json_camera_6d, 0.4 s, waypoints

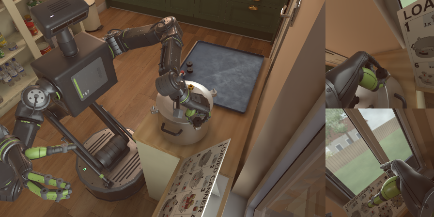R -218 131 538, 97 3 24, 18 60 -78, 96, tips 15 -12 123, 21 106 124, 4 106 125, -13 107 122, -28 104 102. L 131 47 877, 4 63 78, -100 9 -2, 16, tips 15 -25 124, 15 -70 125, 6 -43 69, -10 -40 62, -21 -40 55. Base. Camera 898, -4 -64 -77
{"right": {"position": [-0.218, 0.131, 0.538], "rotation": [0.168, -0.798, -0.578, 0.177, 0.602, -0.779], "gripper": 0.096, "thumb": [0.015, -0.012, 0.123], "index": [0.021, 0.106, 0.124], "middle": [0.004, 0.106, 0.125], "ring": [-0.013, 0.107, 0.122], "little": [-0.028, 0.104, 0.102]}, "left": {"position": [0.131, 0.047, 0.877], "rotation": [0.083, 0.772, -0.631, -0.996, 0.092, -0.019], "gripper": 0.016, "thumb": [0.015, -0.025, 0.124], "index": [0.015, -0.070, 0.125], "middle": [0.006, -0.043, 0.069], "ring": [-0.010, -0.040, 0.062], "little": [-0.021, -0.040, 0.055]}, "base": [0.000, 0.000, 0.000]}

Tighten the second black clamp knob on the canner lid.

{"right": {"position": [-0.218, 0.131, 0.538], "rotation": [0.169, -0.798, -0.579, 0.177, 0.602, -0.778], "gripper": 0.096, "thumb": [0.015, -0.012, 0.123], "index": [0.021, 0.106, 0.124], "middle": [0.004, 0.106, 0.125], "ring": [-0.013, 0.107, 0.122], "little": [-0.028, 0.104, 0.102]}, "left": {"position": [0.131, 0.049, 0.877], "rotation": [-0.713, 0.561, -0.422, -0.700, -0.532, 0.476], "gripper": 0.002, "thumb": [0.016, -0.041, 0.120], "index": [0.017, -0.054, 0.121], "middle": [0.006, -0.043, 0.065], "ring": [-0.010, -0.040, 0.059], "little": [-0.021, -0.040, 0.053]}, "base": [0.000, 0.000, 0.000]}
